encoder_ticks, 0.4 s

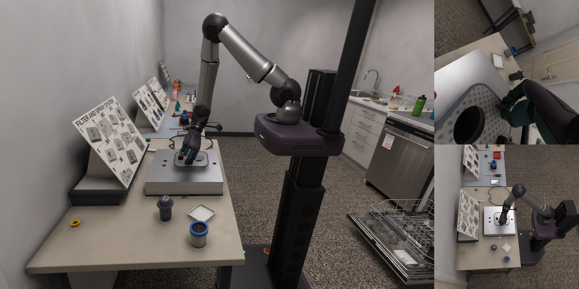R joints 15 53 -16 115 -99 -55 -18, 427 -63 113, 36 -1 -93, -1 100 -2, 1, tips 13 37 124, 23 52 126, 6 53 125, -10 43 56, -22 42 50. Torso joints 883. Base. Camera 413 846 589, -11 -91 -40, -99 10 6
2222,2655,1867,3361,924,1427,1846,1,13,37,124,23,52,126,6,53,125,-10,43,56,-22,42,50,883,0,0,2048

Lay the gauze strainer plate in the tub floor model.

2231,2695,1878,3346,948,1436,1815,1,14,58,116,21,41,121,5,44,121,-10,43,56,-21,41,51,883,0,0,2048
